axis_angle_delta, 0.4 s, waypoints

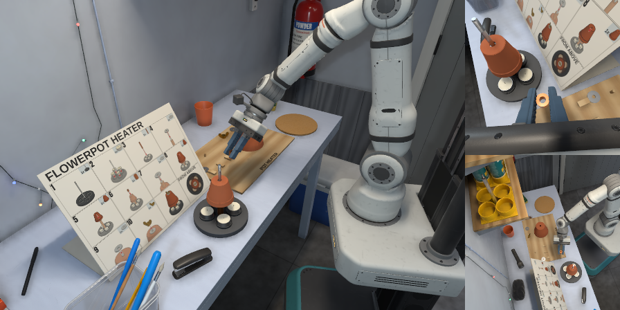R 489 -35 943, 46 48 -75, 72 -69 1, 17. Camera 366 763 1500, 12 -81 -57, -99 -15 0

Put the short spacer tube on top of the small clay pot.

position: 1.3 13.3 8.1; rotation: 0.31 0.18 0.93 1.7; gripper: 1.2
